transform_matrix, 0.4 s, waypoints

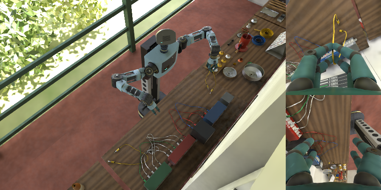R 296 -408 1137, 5 26 -96, -98 18 0, 89, tips 19 -52 131, 19 52 131, -19 52 131, -19 -52 131. L 412 255 1117, 18 -13 -97, 62 78 1, 0, tips 19 4 130, 19 -6 131, -19 -3 130, -19 7 130. Base. Camera 822 -987 2594, -39 36 -85, 72 69 -5
right matrix: -0.172 -0.984 0.048 0.296 -0.948 0.178 0.263 -0.408 -0.267 0.000 -0.964 1.137; gripper: 0.089; thumb: 0.019 -0.052 0.131; index: 0.019 0.052 0.131; middle: -0.019 0.052 0.131; ring: -0.019 -0.052 0.131
left matrix: -0.762 0.621 0.184 0.412 0.606 0.784 -0.134 0.255 -0.227 0.010 -0.974 1.117; gripper: 0.000; thumb: 0.019 0.004 0.130; index: 0.019 -0.006 0.131; middle: -0.019 -0.003 0.130; ring: -0.019 0.007 0.130
base: 0.000 0.000 0.000

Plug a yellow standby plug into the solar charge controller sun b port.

right matrix: -0.172 -0.984 0.048 0.296 -0.948 0.179 0.264 -0.408 -0.268 -0.001 -0.963 1.137; index: 0.019 0.053 0.131
left matrix: -0.793 0.609 0.024 0.370 0.608 0.793 -0.015 0.199 -0.028 0.003 -1.000 1.050; thumb: 0.019 -0.016 0.118; index: 0.019 0.025 0.110; middle: -0.019 0.026 0.110; ring: -0.019 -0.023 0.111
